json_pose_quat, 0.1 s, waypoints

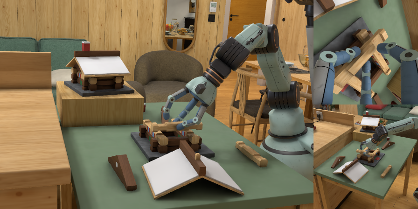R 539 497 100, 60 4 -80, 50 -80 34, 32, tips 0 -20 146, 28 16 147, -17 11 147. Base. Camera 736 1568 426, -12 -96 -25, -99 11 6
{"arm": {"position": [0.539, 0.497, 0.100], "rotation": [0.082, 0.896, 0.309, 0.308], "gripper": 0.032, "thumb": [0.000, -0.020, 0.146], "index": [0.028, 0.016, 0.147], "middle": [-0.017, 0.011, 0.147]}, "base": [0.000, 0.000, 0.000]}

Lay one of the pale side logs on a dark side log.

{"arm": {"position": [0.538, 0.496, 0.080], "rotation": [0.071, 0.897, 0.306, 0.310], "gripper": 0.019, "thumb": [0.000, -0.014, 0.144], "index": [0.027, 0.016, 0.147], "middle": [-0.012, 0.005, 0.145]}}
